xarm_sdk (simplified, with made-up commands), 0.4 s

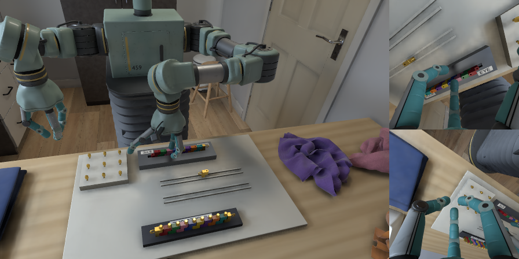R 417 -286 165, 0 0 -100, 1 100 0, 18, tips 0 -17 146, 14 9 146, -14 9 146. L 454 12 78, 2 0 -100, -2 -100 -1, 86, tips 0 111 126, 18 -10 147, -18 -10 147. Base. Camera 987 -84 584, -75 24 -62, 26 96 6
right.set_servo_cartesian([417.0, -286.1, 164.6, 180.0, -0.1, 179.5])
right.set_gripper_position(107)
right.move_thumb(0.0, -17.3, 146.3)
right.move_index(14.4, 8.6, 146.2)
right.move_middle(-14.4, 8.6, 146.2)
left.set_servo_cartesian([454.2, 11.7, 77.6, -179.7, -1.2, -1.2])
left.set_gripper_position(516)
left.move_thumb(0.0, 111.3, 126.1)
left.move_index(18.4, -10.0, 147.1)
left.move_middle(-18.5, -10.0, 146.7)
base.move(0.0, 0.0, 0.0)

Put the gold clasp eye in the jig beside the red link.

right.set_servo_cartesian([417.5, -285.9, 164.6, 180.0, -0.1, 179.5])
right.set_gripper_position(109)
right.move_thumb(0.0, -17.5, 146.0)
right.move_index(14.7, 8.9, 146.3)
right.move_middle(-14.7, 8.9, 146.3)
left.set_servo_cartesian([520.2, 91.7, 70.5, -179.8, -0.2, -0.1])
left.move_thumb(0.0, 112.6, 125.4)
left.move_index(19.3, -9.4, 147.0)
left.move_middle(-18.0, -9.5, 146.7)
base.move(0.1, 0.0, 0.0)
